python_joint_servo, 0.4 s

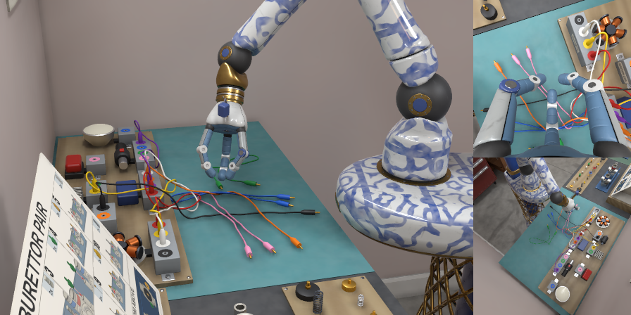R joints 22 25 19 116 37 44 0, 483 89 953, 8 53 -84, 84 -49 -23, 24, tips 0 -20 147, 17 10 147, -17 10 147. Torso joints 538. Base. Camera 407 1186 1476, 4 -91 -41, -100 -4 1
arm.servo_j([0.385, 0.437, 0.325, 2.031, 0.649, 0.769, 0.005])
arm.gripper.move(0.024)
arm.move_thumb(0.000, -0.020, 0.147)
arm.move_index(0.017, 0.010, 0.147)
arm.move_middle(-0.017, 0.010, 0.147)
torso.move(0.538)
base.move(0.000, 0.000, 0.000)

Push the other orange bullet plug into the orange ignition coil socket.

arm.servo_j([0.346, 0.597, 0.225, 2.082, 0.627, 1.011, 0.355])
arm.move_index(0.018, 0.011, 0.147)
arm.move_middle(-0.018, 0.010, 0.147)
